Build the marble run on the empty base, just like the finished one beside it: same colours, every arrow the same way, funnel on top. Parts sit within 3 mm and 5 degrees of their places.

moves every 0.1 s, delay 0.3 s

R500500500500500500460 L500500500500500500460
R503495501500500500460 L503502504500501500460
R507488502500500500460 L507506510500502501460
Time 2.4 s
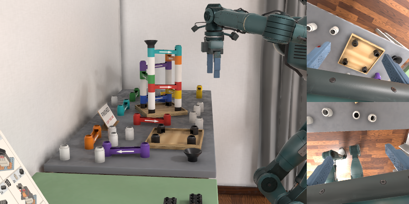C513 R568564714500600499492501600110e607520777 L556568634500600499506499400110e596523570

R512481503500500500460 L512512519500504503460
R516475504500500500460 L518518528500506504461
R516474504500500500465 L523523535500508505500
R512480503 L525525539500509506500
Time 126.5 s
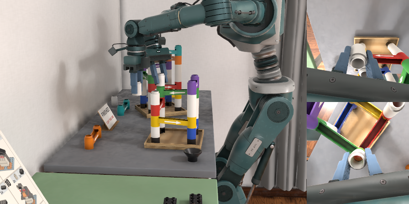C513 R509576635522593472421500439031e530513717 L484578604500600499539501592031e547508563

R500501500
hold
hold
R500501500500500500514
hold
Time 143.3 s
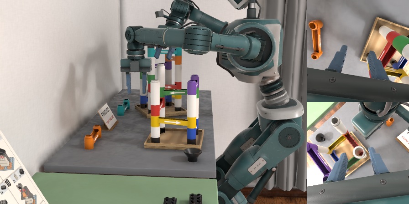C513 R510551639468584456420501560045e534507737 L482584633501600500599499489045e534531575

R527505532e509493531 L487494519
R519510523 L493497510
R511513513
R505511506
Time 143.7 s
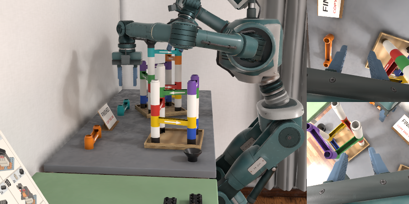C513 R523547654468584456420501560045e538501753 L474579647500600499599500489045e524528588

hold
hold
hold
B501499500
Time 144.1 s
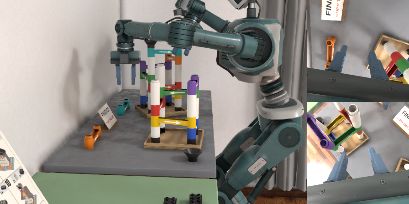C513 R527551660468584456420501560045e540501759 L473579648500600499599500489045e522527591

B503495500
B506488500
B509480500
B512474500
B514470500
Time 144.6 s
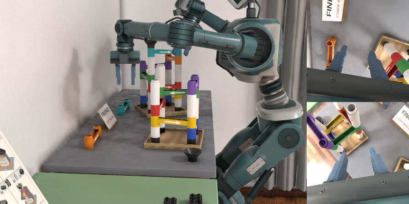C513 R527551661468584456420501560045e539501760 L472579650500600499599500489045e522527592

B516467501
B516467501
B515469500
B513472500
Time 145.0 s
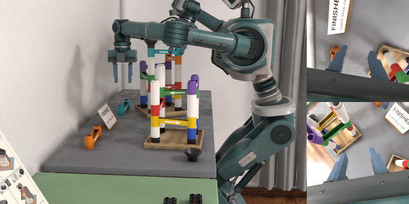C513 R523551673468584456420501560045e536501771 L468579662500600499599500489045e518527603

B511476500
B508483500
B505491500
hold
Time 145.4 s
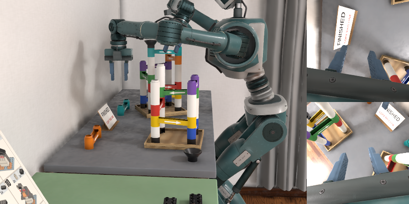C513 R518551687468584456420501560045e531501785 L464579676500600499599500489045e514527617

hold
hold
hold
hold
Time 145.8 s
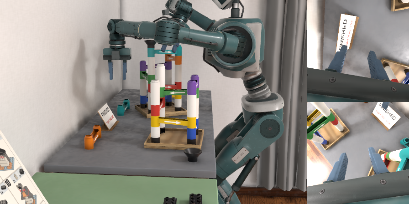C513 R517551691468584456420501559045e529501790 L462579679500600499599500489045e512527622

R500495500500502500500
R500490500500504500500
R499484501500507500500
R499479501500511499500
R499472501501516499500
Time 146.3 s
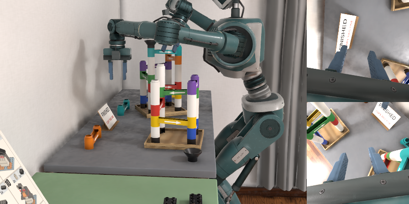C513 R517551691468584456420501560045e529501790 L463579679500600499599500489045e512527622

R498468502501520499500
R498466503501524500500
R497466506501528499500
R494469511501532499500e525474480
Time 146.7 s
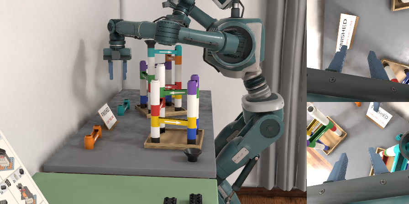C513 R516542691462585463431501573045e533494787 L462579679500600499599500489045e512527622

R491474517500536499500e524477482
R487479525500538499500e520483485
R485484531500539498500e515489488
R484490534500540498500e510492490
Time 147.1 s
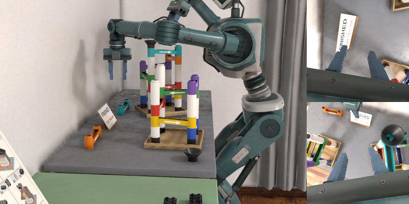C513 R515528694452586482466500594045e542483779 L463579679500600499599500489045e512527622

R484494535500540498500e506495491
R484497535500540499500e503498492
R484500534499539499500e499501492
R484503533499539499500e496503493
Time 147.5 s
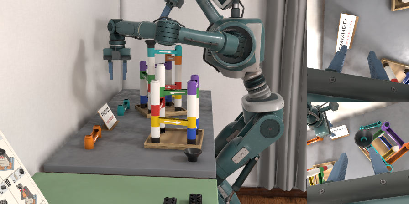C513 R509521706453587512524500597045e549478774 L463579679500600499599500489045e512527622

R484506531499540499500e494504492
R484511529499540499500e496503488
R483514526499539499500e493506489
R483518522498539500500e486513491
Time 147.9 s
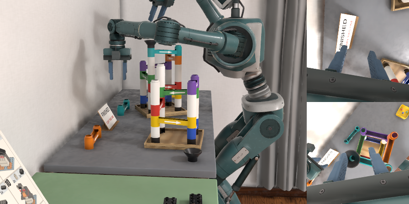C513 R501520721469588535575500566045e549478771 L463579679500600499599500489045e512527622

R484523518498540500500e480517493
R485527513499540500500
R486529509499540501500
R487530504499539501500
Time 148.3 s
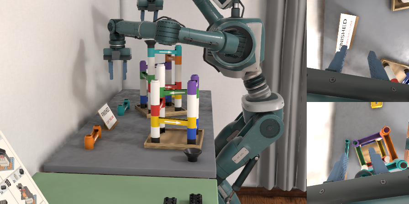C513 R494526732496590544599499512045e545481766 L463579679500600499599500489045e512527622

R487531501498539501500
R488533499498539502500
R488533499499540502500
R486532499499540502500
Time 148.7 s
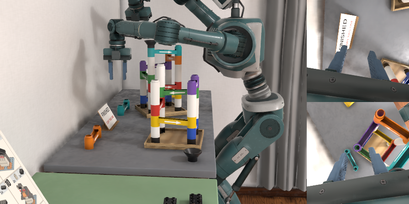C513 R488538737521590538589499453045e535491764 L463579679500600499599500489045e512527622

R486532498499540502500e483525513
R486533497500540502500e485525517
R485533498500540502500
R484533498500540502500
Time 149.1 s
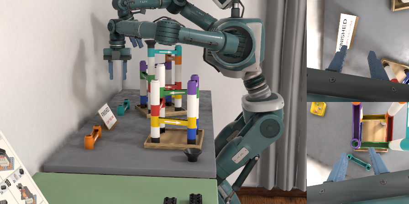C513 R483552736536591518547499412045e527501766 L463579679500600499599500489045e512527622

R484533498500540502500e494517523
R485533499501540502500e495517527
R486534499501540502500e498513527
R487534498501540502500e499512526
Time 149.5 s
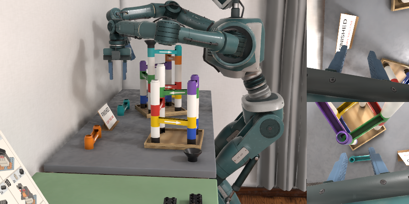C513 R476567735538592495489499401045e522510773 L463579679500600499599500489045e512527622

R488534498501540502500
R489534500502539502500
R491535500502538501500e500509517
R492535500501534501500e500511515
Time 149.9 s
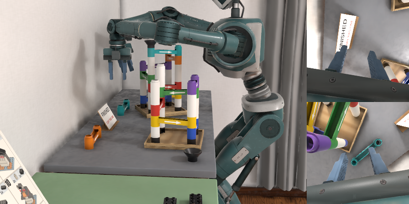C513 R470581734527593476434500425045e520517784 L463579679500600499599500489045e512527622

R493534500501530501500e500512512
R495531500501526500500e499511507
R497527500501522500500e499510505
R498523501501517500500e500509505
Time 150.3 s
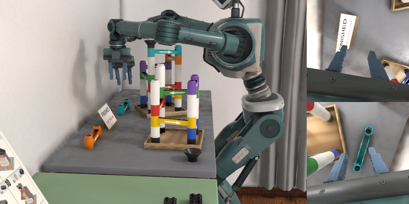C513 R466596734510594468404500471045e520521791 L463579679500600499599500489045e512527622

R499519501501514500500e499507502
R499514500501509500500e500505501
R500509500500505500500e499505501
R500505500500503500500e500503501
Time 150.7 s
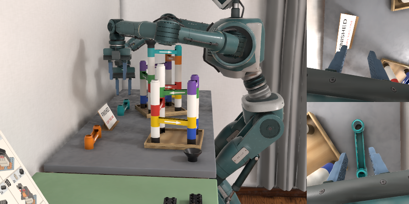C513 R465608734500595468400501504045e520526793 L463579679500600499599500489045e512527622

hold
hold
hold
R500509500
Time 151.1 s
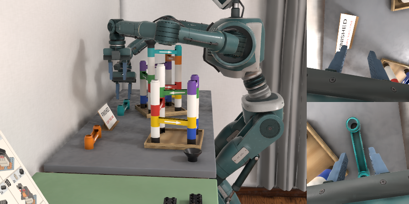C513 R464613734496595468401501514045e519528794 L463579679500600499599500489045e512527622

R499519500
R499525500
R500525500
R500520500
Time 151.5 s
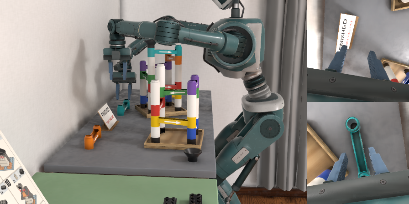C513 R464614734496595469401501514045e519528793 L463579679500600499599500489045e512527622

R500515500
R500507500500500501500
hold
hold
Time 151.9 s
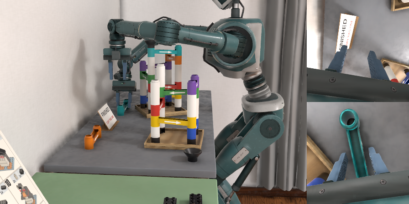C513 R464624734497595469401501514045e518535792 L463579679500600499599500489045e512527622

R499500501500500500460
R499500501500500500460
R500500500500500500460
R500499500500500500467
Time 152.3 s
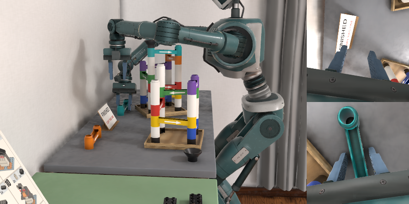C513 R464626734496595469401500514045e518536792 L463579679500600499599500489045e512527622

R500500500
hold
R500498500 L501501499
R500491500 L506506497
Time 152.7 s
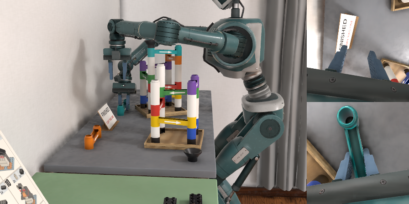C513 R464626734496595469401500514024e518536792 L463579679500600499599500489045e512527622

R500482500 L513514493
R500469499 L521524488
R501458498 L527532484
R501450497 L528535483
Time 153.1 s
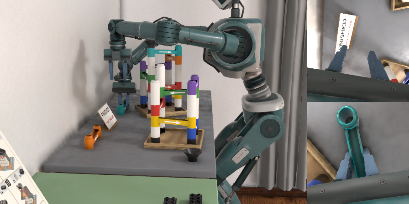C513 R464625734496595469401500514023e518535792 L463580679500600499599500489045e512528621

R502447496 L525534486
R503447493 L517528491
R504447490 L510521495
R505448486 L504511498
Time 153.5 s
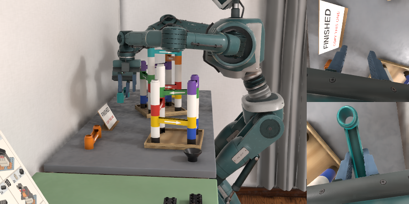C513 R464608733495595469401500514023e520525794 L474593672499600499599501489045e518533611

R506448484
R506449482500501500500 L500500500
R507450481
R507450480
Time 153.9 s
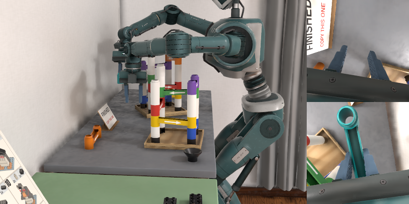C513 R466585729496595469401500514023e524513793 L479602670499600499599500489045e521537607

R507452480
R506456481
R506463484500501500500
R505473487
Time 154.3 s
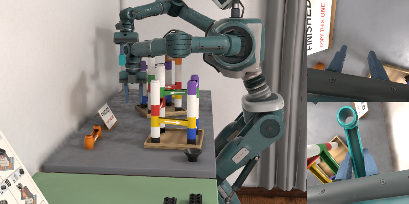C513 R469563721495595469401500515023e528503788 L479602670500600499599500489045e521537607

R503482491
R501491495
hold
hold
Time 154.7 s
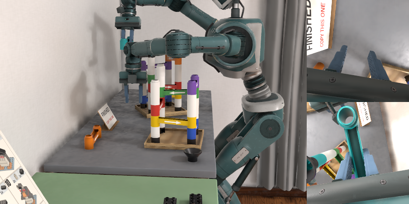C513 R471547714495595469401500516023e530497782 L479602670500600499599500489045e521537607

hold
B500501500
B500504500
B500508500
B500513500
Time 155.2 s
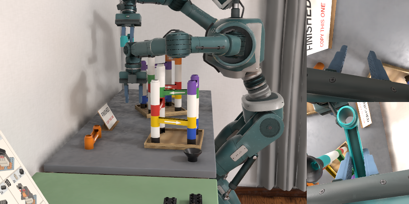C513 R472545713495595469401500516023e530496781 L479602670500600499599500489045e521537607

B500516500
B500520500
B500524500
B500527500
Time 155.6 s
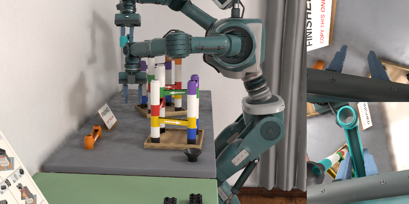C513 R471545709495595469401500516023e530497777 L478602666500600499599500489045e521537604

B500530500
B500532500
B500534500
B500535500
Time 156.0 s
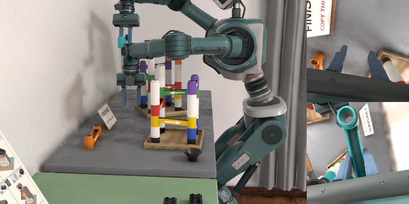C513 R470545698495595469401500516023e529497767 L477602655500600499599500489045e519537594

B500537500
B500538500
B500538500
B500538500
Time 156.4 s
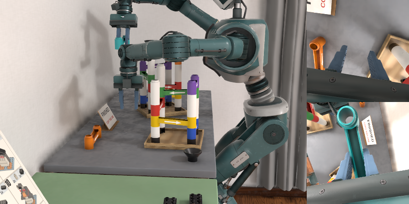C513 R468545684495595469401500516023e527497753 L475602640500600499599500489045e517537580

B500537500
B501536500
B501535500
B500533500
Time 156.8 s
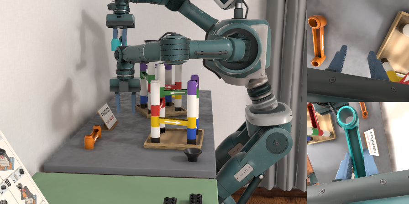C513 R466545667495595469401500516023e525497737 L473602624500600499599500489045e515537563

B500530500
B500527500
B500524500
B500520500
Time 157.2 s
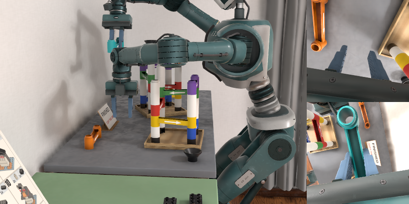C513 R464545652495595469401500516023e523497721 L471602609500600499599500489045e513537548

B500517500
B500513500
B500509500
B500505500
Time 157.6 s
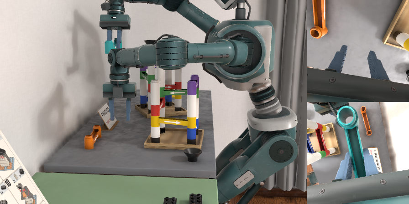C513 R463545642495595469401500516023e521497711 L470602599500600499599500489045e512537538

hold
hold
hold
hold
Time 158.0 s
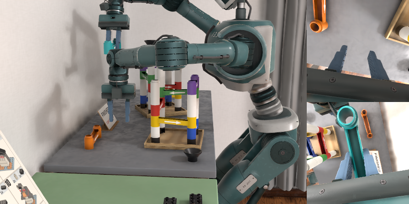C513 R462545639495595469401500516023e521497707 L469602596500600499599500489045e511537533

hold
R500490500 L494501506
R500480500 L486503513
R500470500 L477505522
R500466500 L470507529
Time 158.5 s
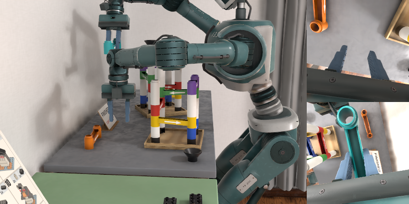C513 R462545639495595469401500516023e521497707 L469602596500600499599500489045e511537533

R500470500 L465508534
R500479500 L463510535
R500489500 L466512532
L472514527501501500500
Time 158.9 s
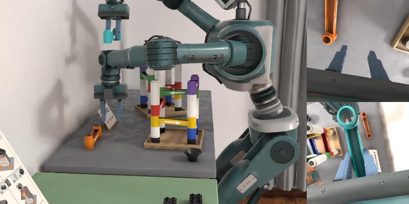C513 R462533639495595469401500516023e522494703 L460604605500600499599500489045e504538544

L480515519
L488514511
L495509504
L498503501500500501500
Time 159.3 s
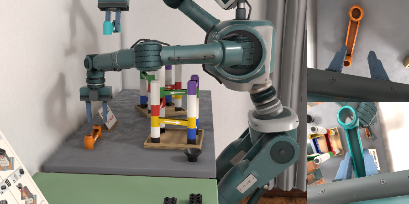C513 R462527639495595469401500515023e523493700 L446609619501600499599499489045e495542562

hold
L500500500
L500502500
L500510500
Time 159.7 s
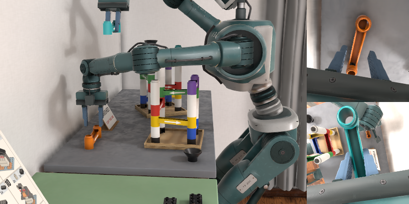C513 R462527639495595469401500515023e523493701 L443613622500600500599500488045e494545567

L500519500
L500525500
L500526500
L500521500
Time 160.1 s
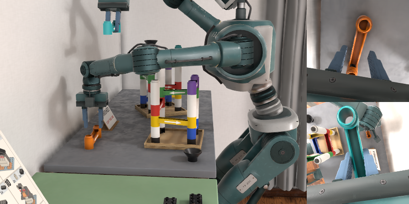C513 R462527639495595469401500515023e523493701 L443616622500600500599500488045e494546567

L500514500500500500460
L501507500500500500460
L501502500500500500460
hold
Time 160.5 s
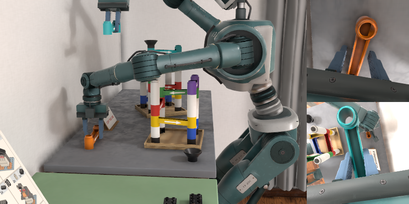C513 R462527639495595469401500515023e523493701 L443625622500600500599500488045e494551568

hold
hold
L500498500
L500492499
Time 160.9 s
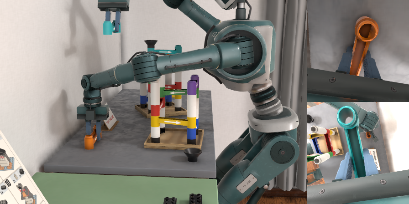C513 R462527639495595469401500515023e523493701 L444627622500600500599500488023e494552569

L501483498500498500500
L507472494500494500500
L514463488500490500500e505476476
L520458483500483500500
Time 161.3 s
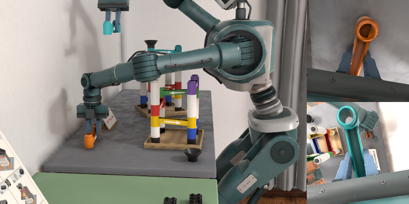C513 R462527639495595469401500515023e523493701 L444624621500600500599500489023e494551568

L523457480500478500500
L525457478500475499500
L526458477500474499500
L526458477500473499500
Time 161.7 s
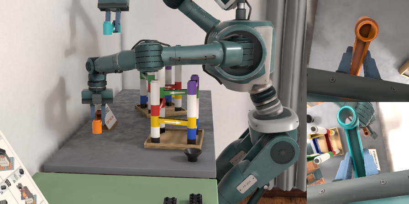C513 R462527639495595469401500515023e523494700 L450608616499600500600501509023e496542559

L526457477500472499500
L526458478500473499500
L527458478500473499500
L527458477499473499500
